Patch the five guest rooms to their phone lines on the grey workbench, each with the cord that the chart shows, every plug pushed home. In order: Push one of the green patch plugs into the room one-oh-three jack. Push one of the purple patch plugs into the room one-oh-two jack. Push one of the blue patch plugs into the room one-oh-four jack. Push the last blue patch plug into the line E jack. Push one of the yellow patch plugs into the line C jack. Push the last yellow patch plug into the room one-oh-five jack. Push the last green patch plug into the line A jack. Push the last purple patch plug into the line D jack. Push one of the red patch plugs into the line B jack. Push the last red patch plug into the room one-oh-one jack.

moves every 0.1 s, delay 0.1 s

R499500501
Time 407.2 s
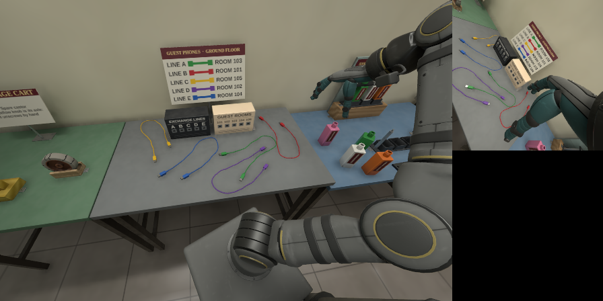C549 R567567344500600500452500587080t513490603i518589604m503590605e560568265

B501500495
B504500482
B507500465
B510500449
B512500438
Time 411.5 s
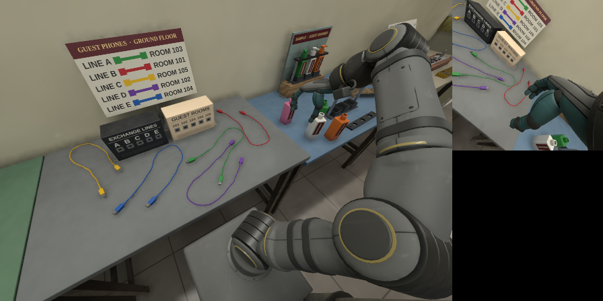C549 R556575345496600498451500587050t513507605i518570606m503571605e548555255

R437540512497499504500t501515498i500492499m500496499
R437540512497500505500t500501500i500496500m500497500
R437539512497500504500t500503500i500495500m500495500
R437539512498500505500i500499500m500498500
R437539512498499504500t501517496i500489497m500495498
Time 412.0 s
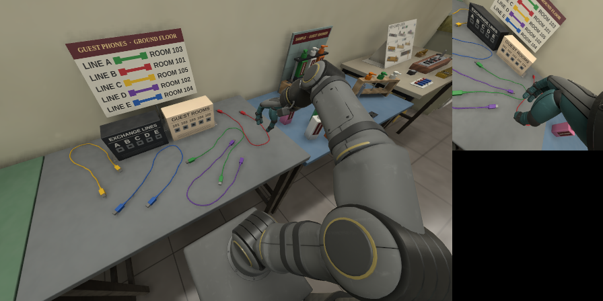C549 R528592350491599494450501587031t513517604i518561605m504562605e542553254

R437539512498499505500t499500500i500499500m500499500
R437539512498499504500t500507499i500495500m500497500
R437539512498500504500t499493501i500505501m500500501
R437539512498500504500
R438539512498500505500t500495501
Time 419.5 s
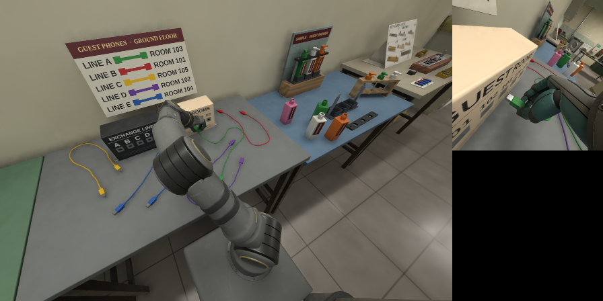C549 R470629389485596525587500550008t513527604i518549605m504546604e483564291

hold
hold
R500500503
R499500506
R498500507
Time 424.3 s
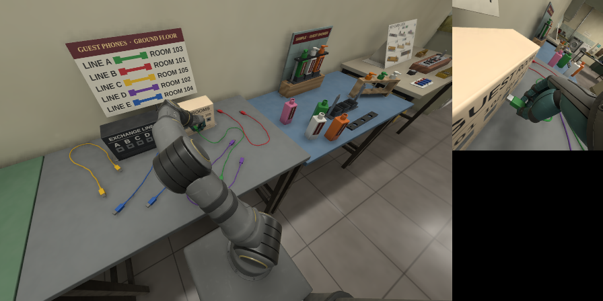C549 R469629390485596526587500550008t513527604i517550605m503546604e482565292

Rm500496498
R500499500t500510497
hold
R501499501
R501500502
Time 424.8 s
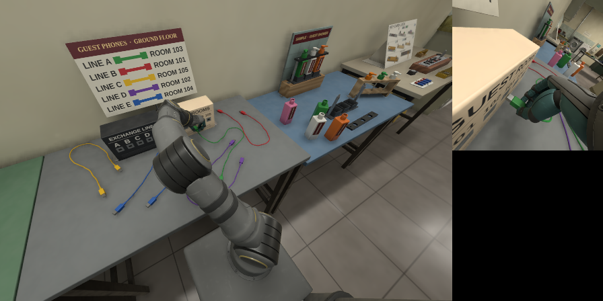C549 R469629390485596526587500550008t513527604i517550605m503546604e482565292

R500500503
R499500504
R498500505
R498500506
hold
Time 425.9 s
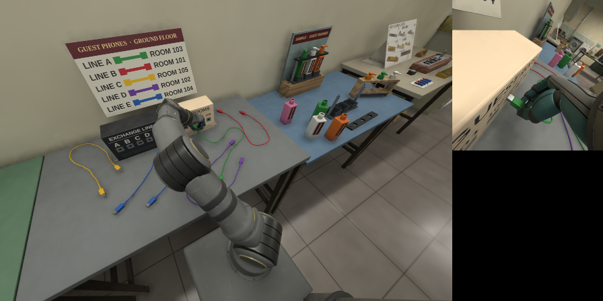C549 R468629392485596525587500550008t512527604i517549605m503546604e481567294

R498500503t504532484i499479489m501489493
R496500504t506537478i499475486m501487492
R494499505t506538477i498474485m500485491
R492499506t506538478m500485492
R492500507t507539476m502486493
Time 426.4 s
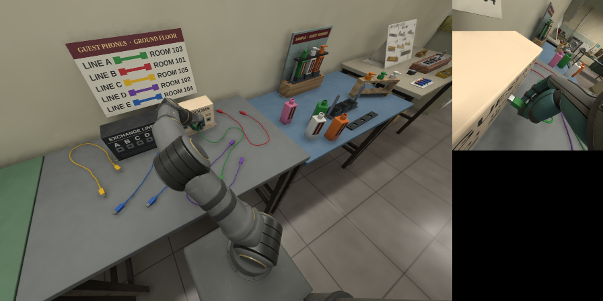C549 R468629393486596525587500550006t511528604i517549605m503546604e481567295

R491501508t507539476
R491500509
R490500509
R490499509
hold
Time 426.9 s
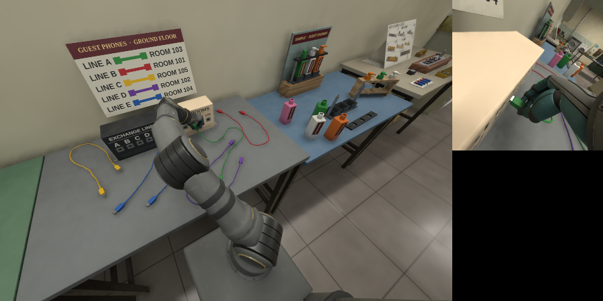C549 R467629398486596525587500549006t512528604i518549605m504546604e480569301

R493500506
hold
hold
R492500507
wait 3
R496500504t504531485i499480490m500489495
R499500502t501512497i499493498m500496499
R500501501t500499500i500501500m500501500
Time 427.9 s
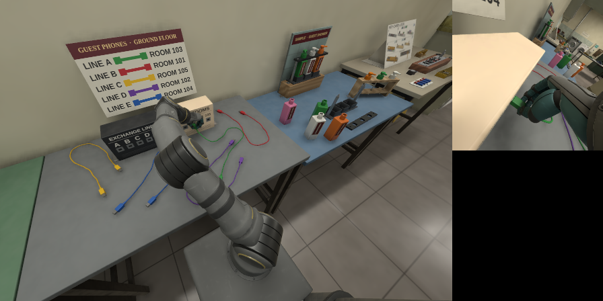C549 R466629399487596525587500549007t512528604i517549605m504546604e480569301

Rt500499500i501501500
Rt500499499i501502500m500502500
Rt500498499i500502499m500503500
Rt500495500i500506500m501508501
Ri500507500m500511501
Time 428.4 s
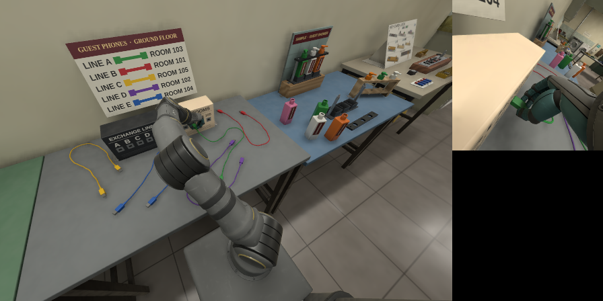C549 R467629394486596525587500550012t512525604i518552605m504547604e481568296

Rt500497501i500505501m500512502
R501498500t500498500m499510501
R505487494500503500500t500497500i500502500
R510477487500506500500i500502500m500502500
R516473483500512500500
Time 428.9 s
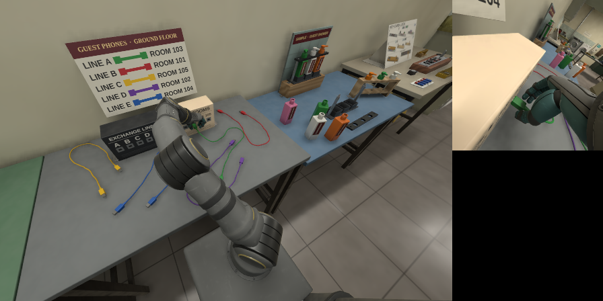C549 R467628393486596526587500549027t512520604i518559605m503561605e481567294

R522476481500517500500m500499500
R524484483500521500500
R526492485500524500500
R526498487500525500500
R526500489500525500500
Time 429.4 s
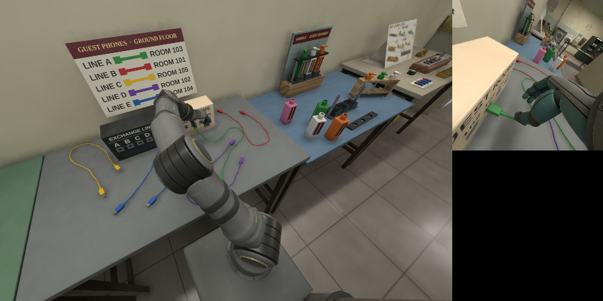C549 R475620387491595529595500530029t512518604i518560605m504560605e483564291

R526501490499525500500
R526501490499525500500
R526503489499525500500
R526504489500525500500
R528506489500525500500
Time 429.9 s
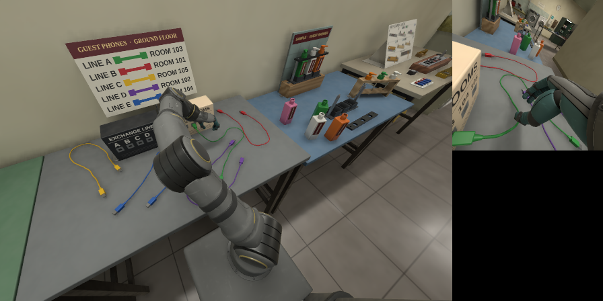C549 R486621382502596529600500493029t512518604i518560605m503560605e482566294

R529508489500525500500
R531512488500524500500
R533515487500524500500
R533520486500521500500
R531523487499518500500
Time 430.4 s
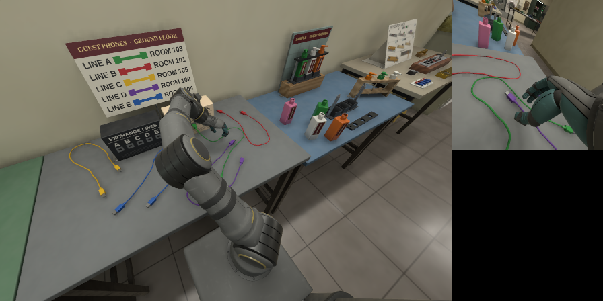C549 R497624378510595528593501464029t512518604i518560605m503560605e482568296

R522518491499512500500
hold
hold
R502501500
hold
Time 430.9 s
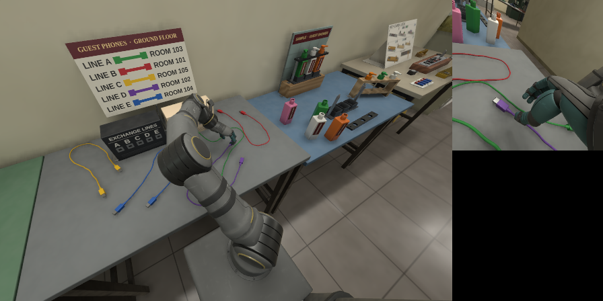C549 R505631374515596525586500449029t512518604i518560605m503560605e482569298

hold
R505509508500501500500t501501500i500499500m500499500
R509518516500502500500t501505499i500496499
R510526518t501502500i500498500
R509528515500502500500t500503500i500498500
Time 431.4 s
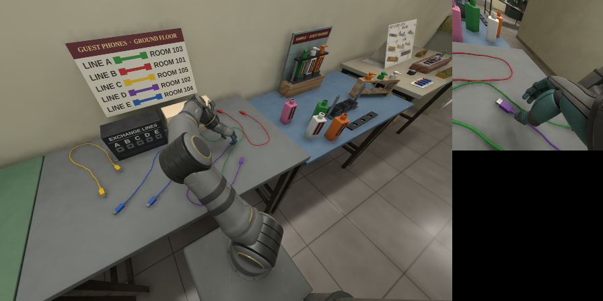C549 R506634377515596525585500448025t513520604i518558605m503559605e481570300

R505526509t501508499i500495499m500497500
R503522505t500499500i500499500m500500501
R502514502t500506499i500496499m500498500
R501508501t499497501i500502501m500499500
Rt500504500i500498500m500498500
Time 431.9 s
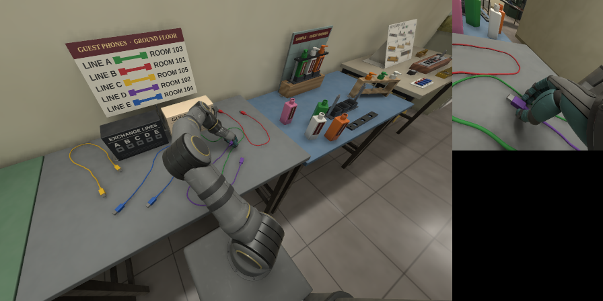C549 R508642380516596525584500446018t513525604i518554605m504557605e480576305

Rt500498501i500500501
Rt500503500i500496500m500497501
Rt500503500i500496500
Rt500504500i500495500m500496501
Rt500502500m500501500
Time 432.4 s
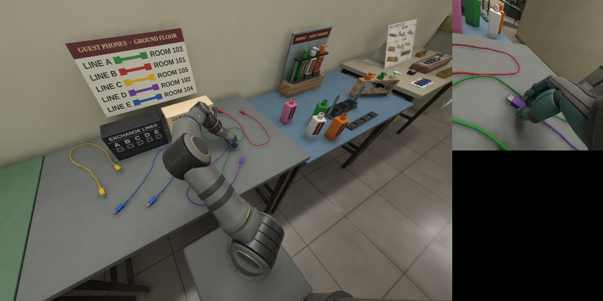C549 R508642380516596524584500446015t513526604i518552606m504556605e480576306

Rt500506498i500495498m500498499
Rt501513496i499491497m500495499
Rt502518493i499488495m500493498
Rt502517494
hold
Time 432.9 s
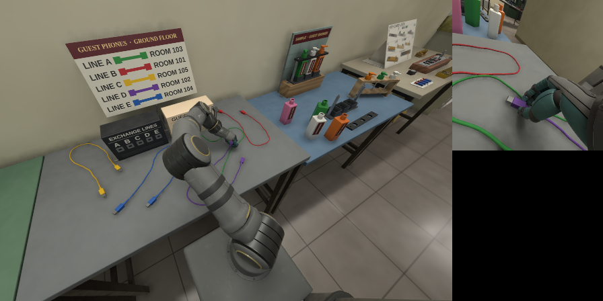C549 R508642380516596524584500446010t511530603i518551605m504554604e480576306

R499502501
Rm500497500
hold
hold
R495491501500497500500
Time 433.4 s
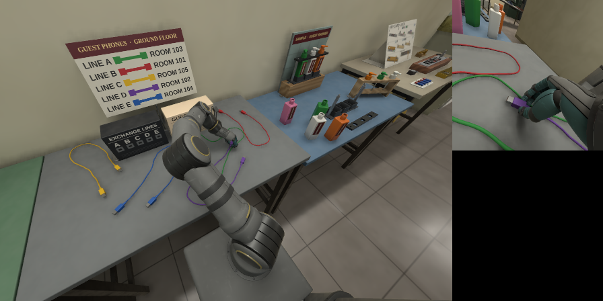C549 R508642380516596525584500446009t511530603i518552605m504552604e480576306

R490479500500493500500
R482465500500487500500
R475457498500482500500
R467460498500478500500
R461468497500476500500
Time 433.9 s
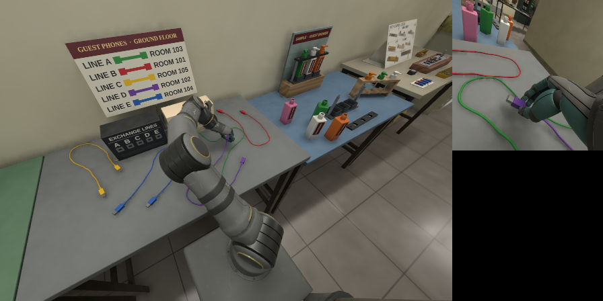C549 R502632380512596527591500459008t511530603i518552605m504551604e481572301

R457479497500475500500
R455488497500474500500
R453494498500474500500
R453498498500474500500
R452499498500474500500
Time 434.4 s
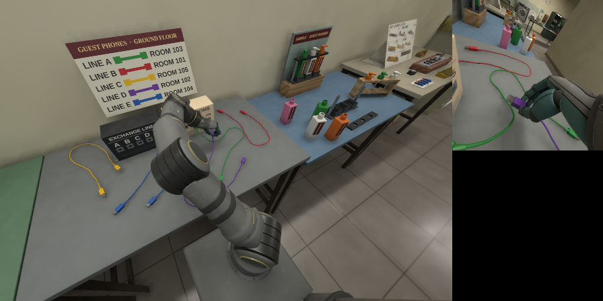C549 R483625379502596529600500495008t511530603i518552605m504550604e481566291

R453500499500474501500
R453502503500474501500
R456505509500476501500
R462509516500479500500
R471511520500484500500
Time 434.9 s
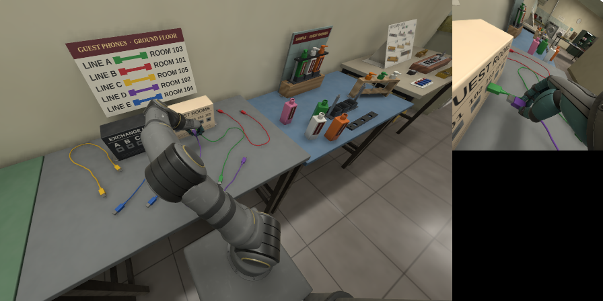C549 R465627381492596528596500528008t511530603i518552605m504550604e479567289

R482509517
hold
R497502505500498501500
hold
hold
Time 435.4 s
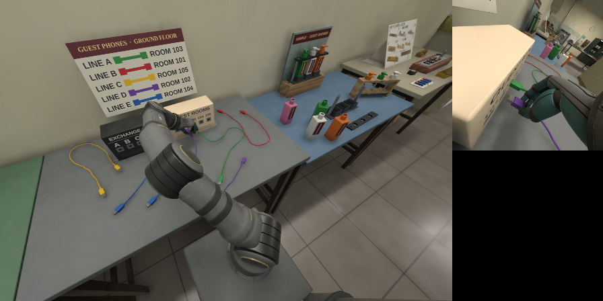C549 R460629385489596527593500536008t511530603i518552605m504550604e477569292

hold
R500499502496500497500
R500498503491500495500
R500498505487500492500
R500499505486500492500
R500499504489500494500
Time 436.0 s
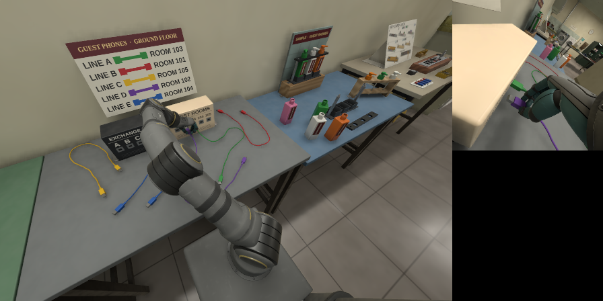C549 R460629385493598520593499537008t511530603i518552605m504550604e477572295

hold
hold
hold
hold
hold
R502500490503500502500
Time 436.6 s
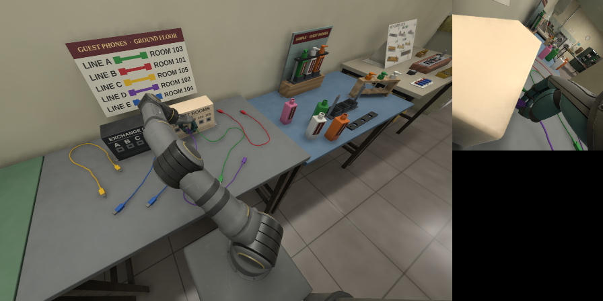C549 R460628386498599511593498537008t511530603i518552605m504550604e476576300

R504502479507500504500
R506504469509500505500
R508507465510500506500
R507513466509500506500
R506518471508500505500
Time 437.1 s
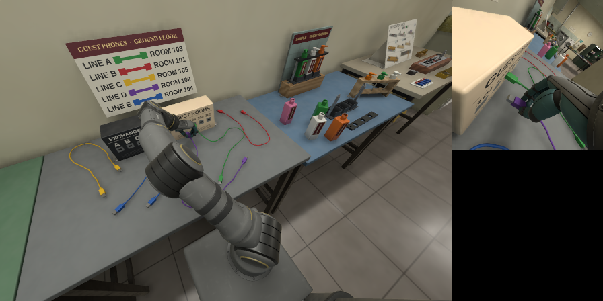C549 R461629379494598519593499537008t511530603i518552605m504550604e478568290

R505523479506500503500
R503526487504500502500
R502527493
R501525497t504511497i500490497
R501518499t501504499i500497499m500499500
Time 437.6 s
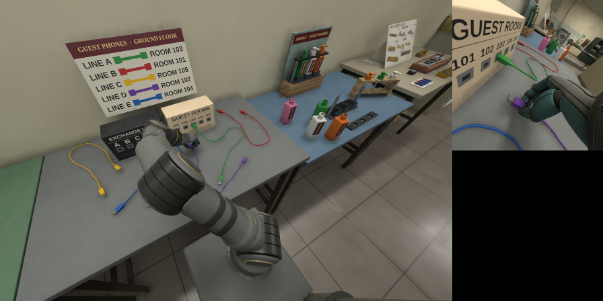C549 R463639370489596527593500537008t511530603i518552605m504550604e478565282

Rt500499500i500501500m500501500
Ri499501500m500502500
Rt500498500i499502500m500503500
Rt500498500i500502500m500504501
Rt500494500i500505500m500506501
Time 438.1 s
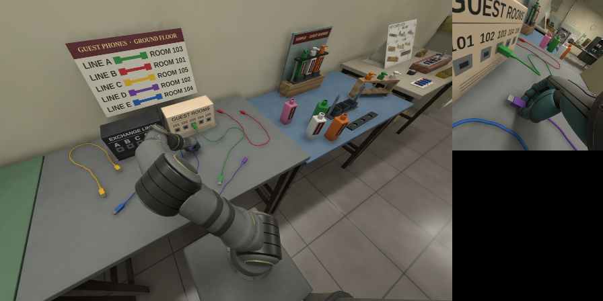C549 R463642370489596527593500537011t511528604i518553606m504551603e478566282

Rt501494500m500507501
Rm500504501
Rt502497501m500503502
Rm499502502
Rm499503502
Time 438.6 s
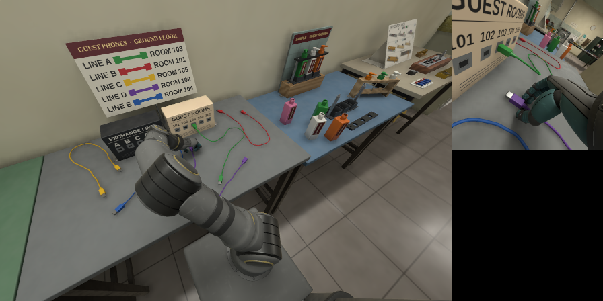C549 R463642370489596527593500537023t512522604i518558606m504557605e478566282

Rt500499500m499503501
R501501501
Rm500503501
Rm500504501
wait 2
R502501503500501500500
R503502505t500503500i500496500m500499501
R503502505t500505500i500494499m500496500
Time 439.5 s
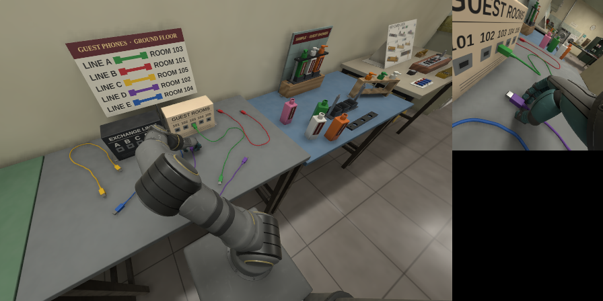C549 R463642370489596527593500537025t512520604i518558606m503559605e478566282

R502502504i500493499m500496500
Rt500504500i500494500m500496501
Rt500504500m500496501
Rt500504500i500496500m500496501
Rt500499500i500500499m500495500
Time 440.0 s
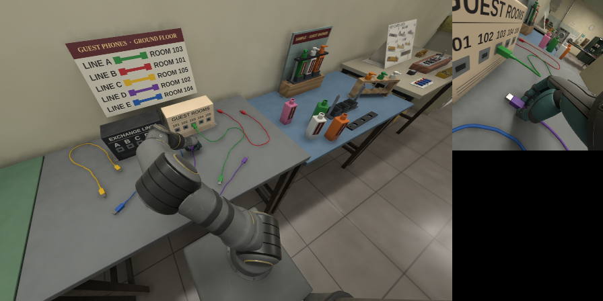C549 R464642371490596528593500536013t512525605i518551606m503552605e477566283

Rm500495500
Rm500495500
Rm500496500
Ri500501501m500496501
Rt500505499i500499500m500501500
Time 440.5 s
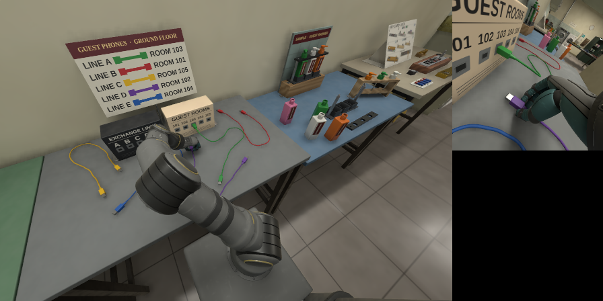C549 R464642372490596528593500536012t512524605i518551605m504546605e477566283

Rt501512497i500495499m500500499
Rt502518494i500491496m500498498
Rt501518494i499490496m500496498
Ri499490496m500495498
Rm500494498
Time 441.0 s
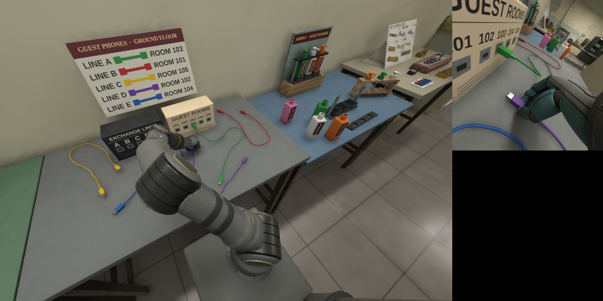C549 R463643372490596528593500536008t513528604i518551605m503546604e477566283

hold
Rm501495498
hold
hold
R500489502500499500500
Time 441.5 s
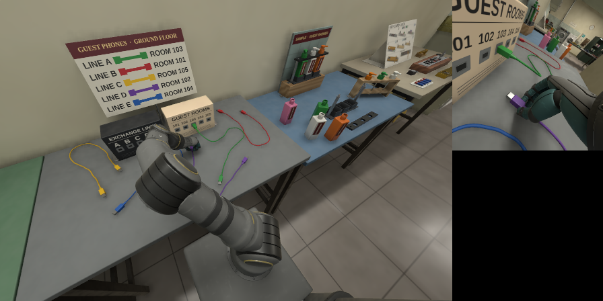C549 R463643371490596527593500536008t513527604i517551605m504546604e477566283

R501477504500497500500
R502459507500494500500t502514495i500492497m500496498
R503451510500490500500t501512496i500493498m500497499
R502459518500485500500
R500475525500482500500m500496499
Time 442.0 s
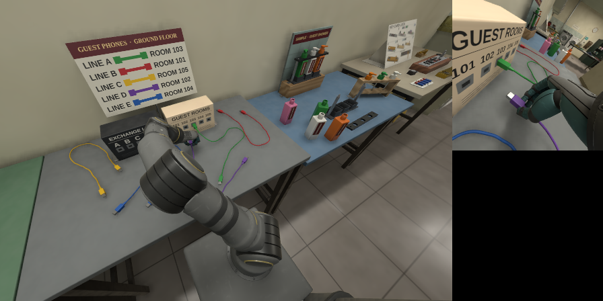C549 R464633373488596527591500541008t513528604i518551605m504546605e481562282

R495493531500484500500t501511497
R491504531500488500500
R491507523
Rt501513496
Rt501512497m500496498
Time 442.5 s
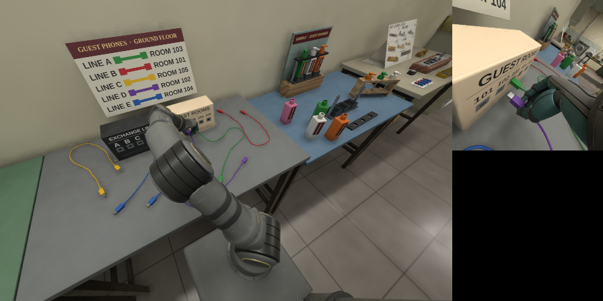C549 R461629383484596524582500557008t513527604i518551605m504546605e483563288

hold
hold
hold
R500500503
R499501505
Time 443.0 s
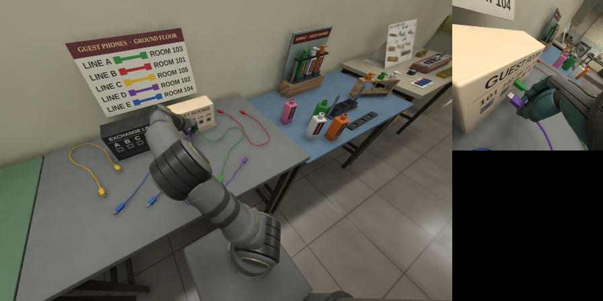C549 R461629384483596524582500558008t513527605i518551605m504546605e482563288

R498501507
R497500507
R497500506
R497500506
hold
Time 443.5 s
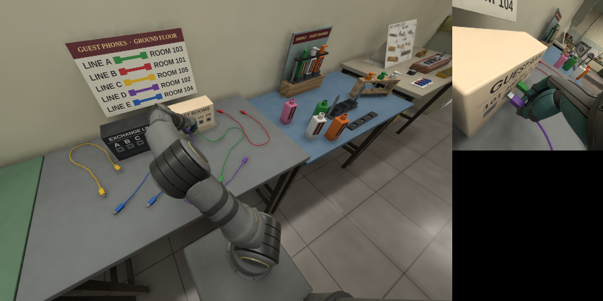C549 R460629386483596524582500558008t513527605i518551605m504546605e481565290

hold
Rt501514495i500492497m500495497
Rt502515494i500491497m500494497
Rt502517493i499490496
hold
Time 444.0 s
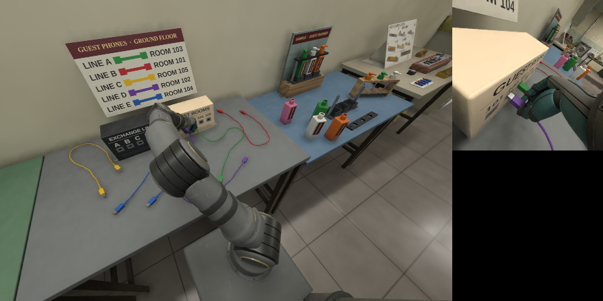C549 R460629387483596524582500558008t512528604i518551605m503546605e481565290

Rt503521492i499487495m501492496
R498499502t505532483i500479490m501488493
R496498503t507538477i500475487m501486492
R494498505i500475487m501486492
R494499506t507538477
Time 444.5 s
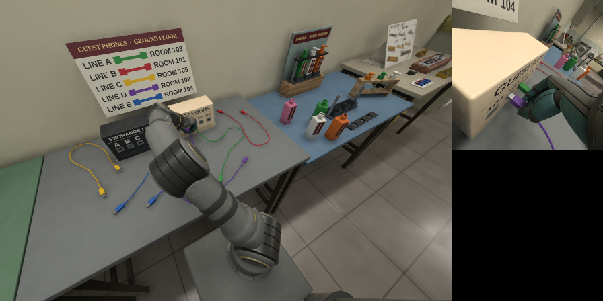C549 R459629387483596524582500558006t512529604i516550604m503546604e481566291

R493500508m501486492
R493500508t506538476i500473486m502486493
R493500509
R492500509
hold
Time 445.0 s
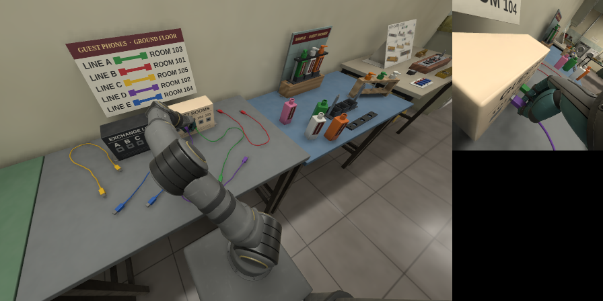C549 R458629389484596524582500557006t511529604i516551605m502546605e479567293

hold
hold
hold
hold
R498501503t507538478m503484492
R500501502t506531485i500478490m503488494
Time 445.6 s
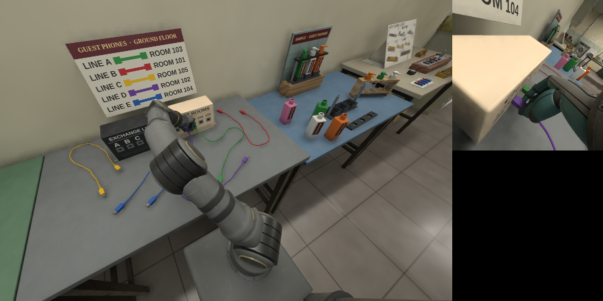C549 R457629390484596524582500557006t511529603i516551605m501546605e479568294

Rt503510497i501494497m501500498
Rt501495500i501505500m500510500
Rt500493500i500507500m499512500
Rt501493501i500506501m500512501
R500500502i500504501m500511502
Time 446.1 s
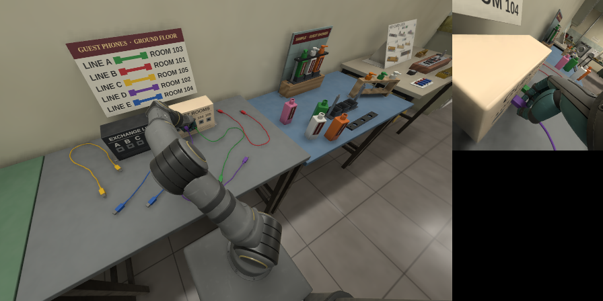C549 R458629389483596524582500558013t512526604i517554605m503550603e480567293

R502498500500499500500i500502500m501508501
R505488494500497500500t500497500i500503500m501510501
R508477486500493500500m501510501
R507472477500487501500m500509501
R504476470500481501500m500500501
